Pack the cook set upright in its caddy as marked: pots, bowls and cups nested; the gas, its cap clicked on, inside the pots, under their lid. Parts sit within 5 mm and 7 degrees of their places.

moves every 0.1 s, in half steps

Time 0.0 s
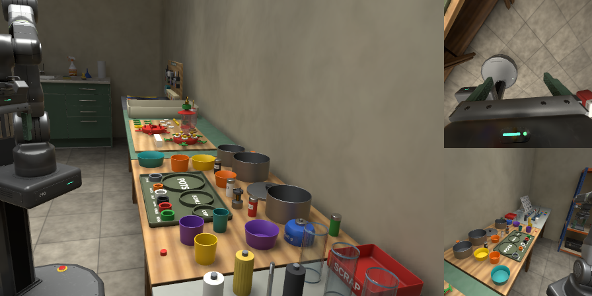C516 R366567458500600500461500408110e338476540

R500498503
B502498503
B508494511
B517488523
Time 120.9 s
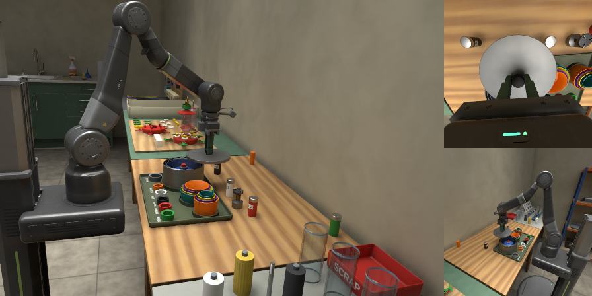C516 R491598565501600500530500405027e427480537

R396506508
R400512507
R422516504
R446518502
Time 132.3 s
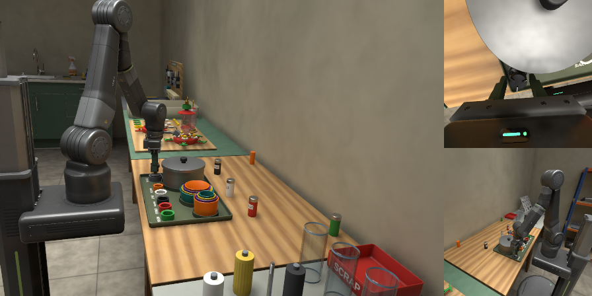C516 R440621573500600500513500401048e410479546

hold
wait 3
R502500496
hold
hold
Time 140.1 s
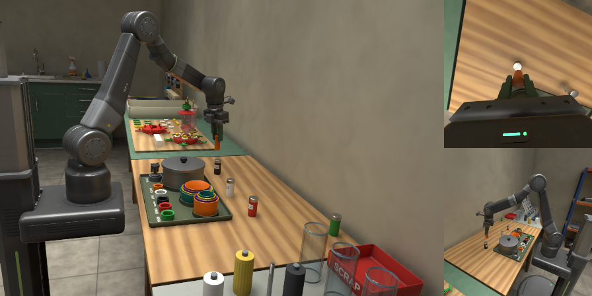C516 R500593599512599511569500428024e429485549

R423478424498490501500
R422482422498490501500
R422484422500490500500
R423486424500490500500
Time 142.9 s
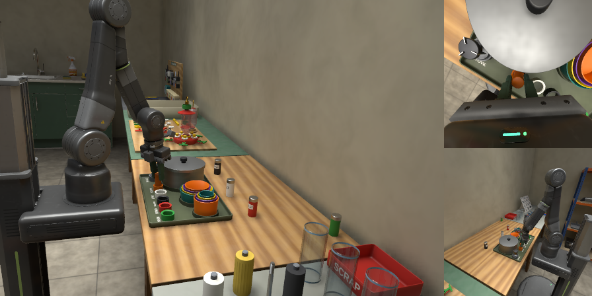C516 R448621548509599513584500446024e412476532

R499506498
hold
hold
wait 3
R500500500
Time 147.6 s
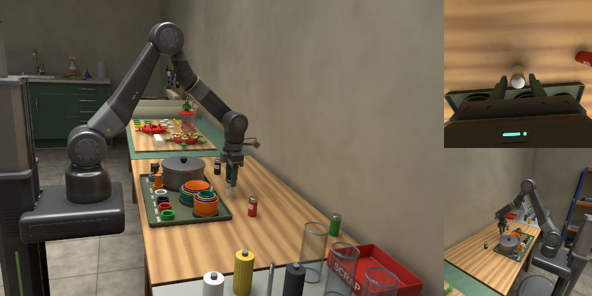C516 R517622546500600500530500405047e455494538

hold
hold
R497498500502500499460
R497500500502500499460
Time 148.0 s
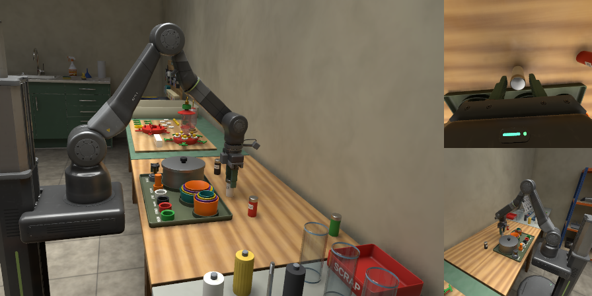C516 R517622546500600500530500405047e455495539

R499500498500500500460
R500498500500500500465
hold
hold
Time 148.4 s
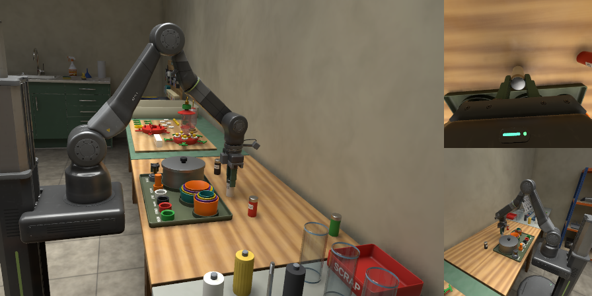C516 R517622546500600500530500405029e455495539

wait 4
R493478498
R487456498
R471434494
R450424488
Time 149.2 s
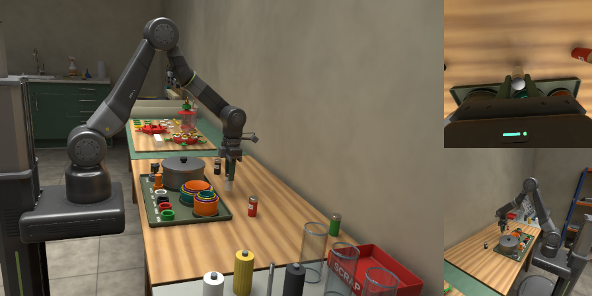C516 R514614546500600500530500405029e448490536

R432426485
R420434484
R413446482
R409454481
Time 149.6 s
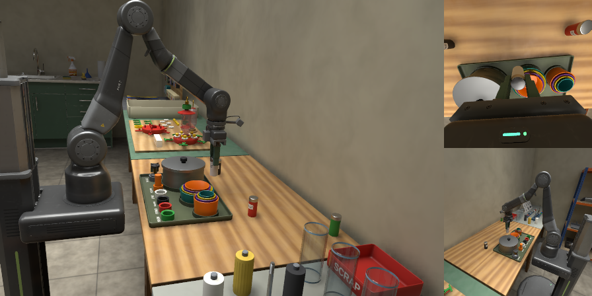C516 R500601543501600500530500405029e429480529

R405464479
R402472479
R399482479
R399494479
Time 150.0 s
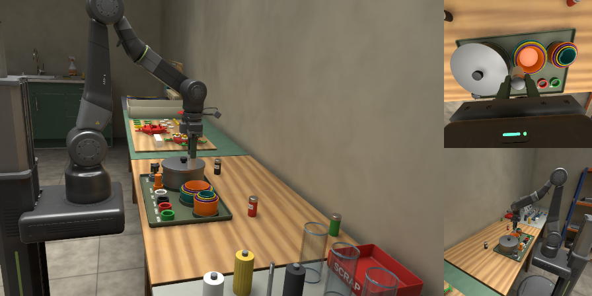C516 R477594538501600500530500405029e409474521

R402512479
R406530481
R423554485
R445570489
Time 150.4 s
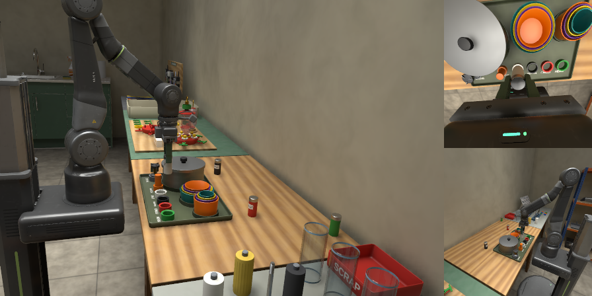C516 R457600534501600500530500405029e397473515

R471566494
R487552498
R497532500
R500518500
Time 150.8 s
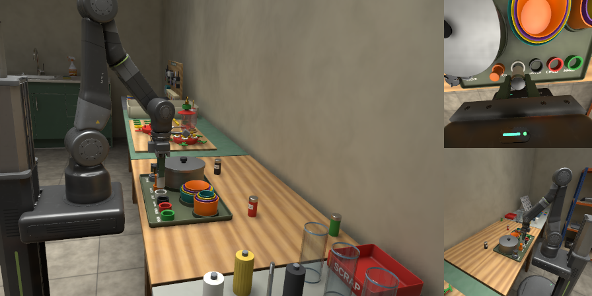C516 R453612533500600500530500405029e406474522

hold
hold
hold
hold
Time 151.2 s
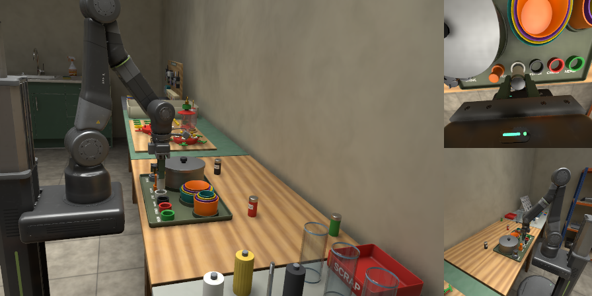C516 R453613533500600500530500405029e408474522

hold
R503500500
hold
hold
hold
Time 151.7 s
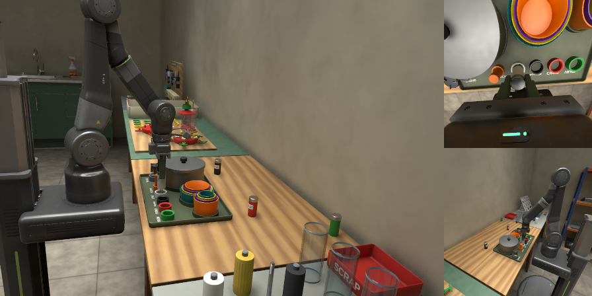C516 R453613533500600500530500405029e408474523

R497514500
R496528498
R497532500
R499530498
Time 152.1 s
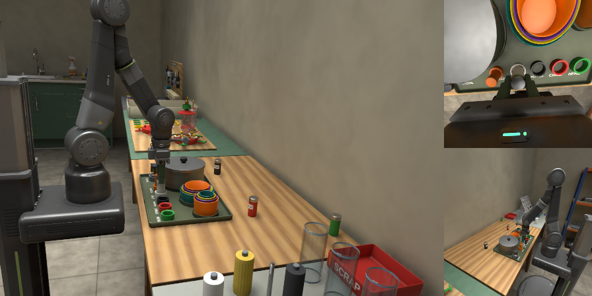C516 R453618533500600500530500405029e414475526

R499524498
R500514500500500500511
R500506500
hold
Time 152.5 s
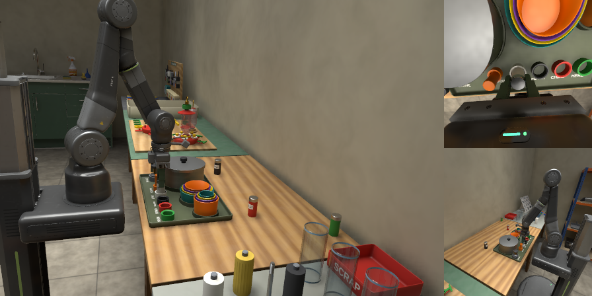C516 R453621533500600500530500405035e418477530

hold
hold
hold
R500478500
R501454502
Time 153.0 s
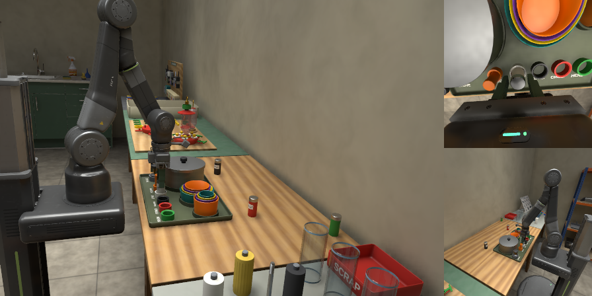C516 R453621533500600500530500405040e416476528

R505432509
R515424524500500500507
R533432548
R549450569
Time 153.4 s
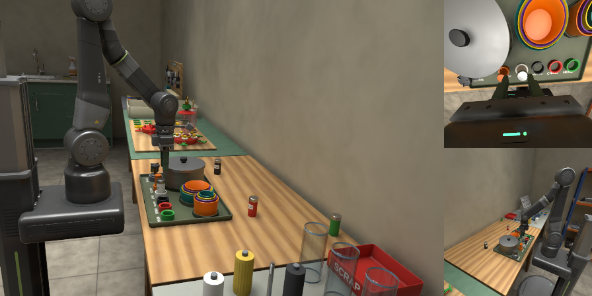C516 R457605539501600500530500405047e403473519

R559470581
R562482584
R561490585
R561496585
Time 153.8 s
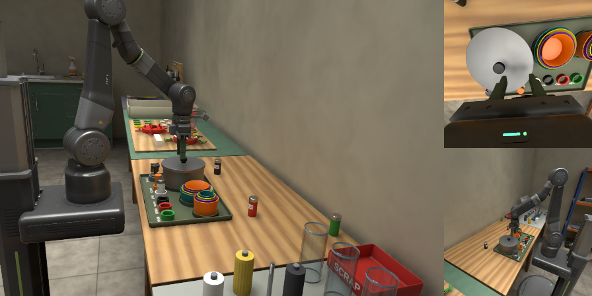C516 R470600557500600500530500405047e411475528

R561502585
R562506584
R562510584
R561514585
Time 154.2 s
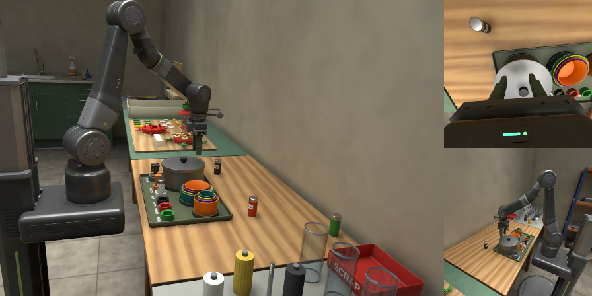C516 R483601575500600500530500405047e424480541

R559518584
R558520582
R558524579
R554530575
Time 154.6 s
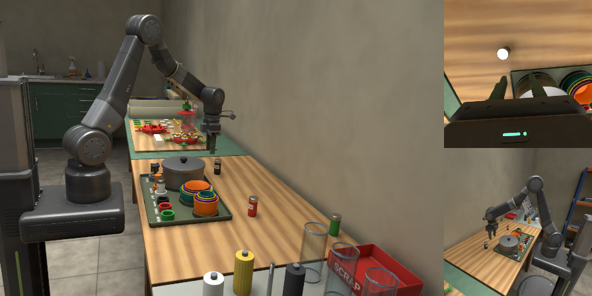C516 R497606594500600500530500405047e435489555

R543532558
R528528539
R514518519
R505510506
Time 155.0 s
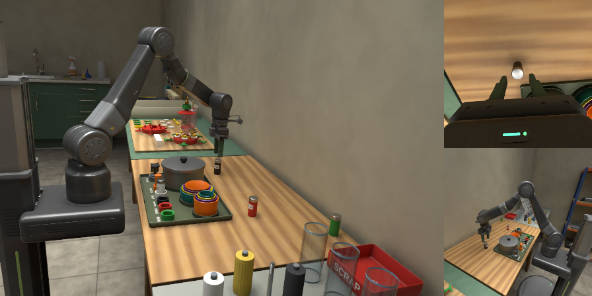C516 R504612603500600500530500405047e442497563

R500504500
hold
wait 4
R497498497
hold
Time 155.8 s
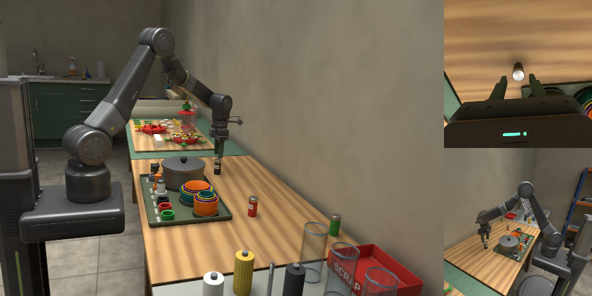C516 R504613604500600500530500405047e442497563

R499496496
hold
hold
R499516498
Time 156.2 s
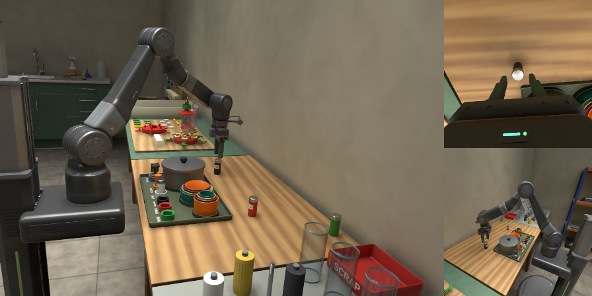C516 R504613603500600500530500405047e442497563

R499534498
R499540498
R499534498
R497524497
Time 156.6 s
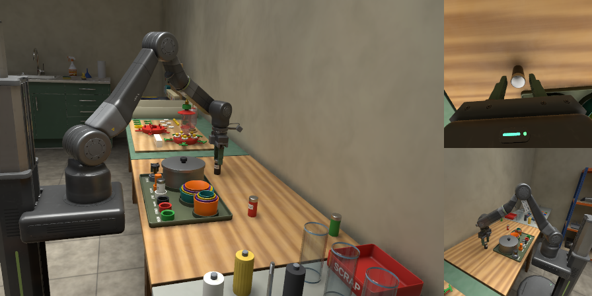C516 R504620604500600500530500405047e445500566

R497514497
hold
R499500498
R499498498500500500460
R499498498500500500460
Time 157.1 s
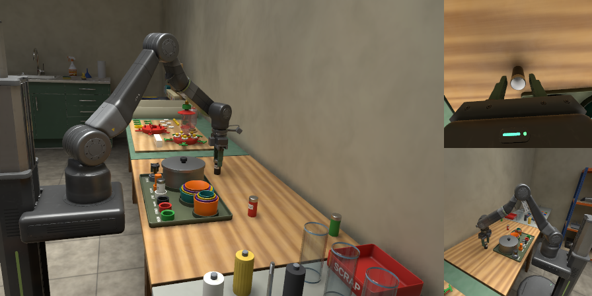C516 R504622603500600500530500405047e446501566

R499498498500500500460
R499498498500500500463
hold
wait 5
R499476496
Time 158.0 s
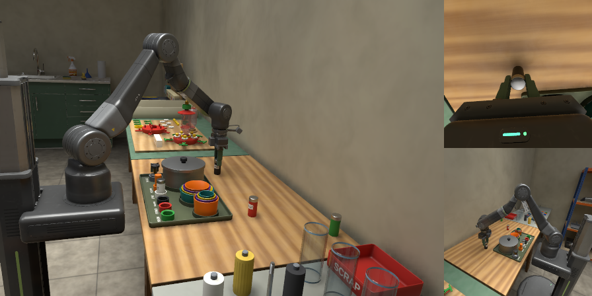C516 R504622604500600500530500405029e446501567

R495448491
R489420478
R480408462
R470410444
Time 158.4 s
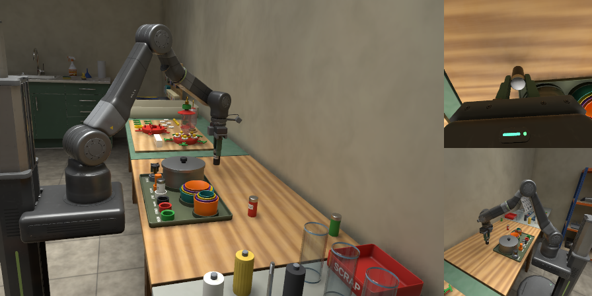C516 R501607599500600500530500405029e439493559

R460422429
R455438417
R452450412
R449462407
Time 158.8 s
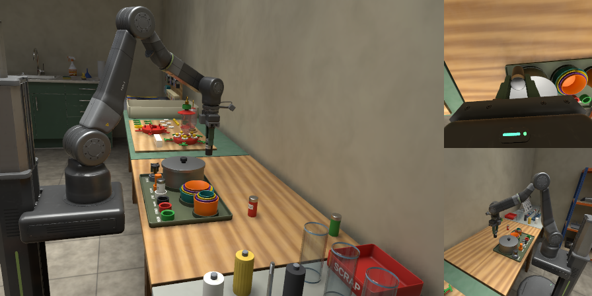C516 R492593583500600500530500405029e427482543

R446472404
R445480402
R446488401
R446496401
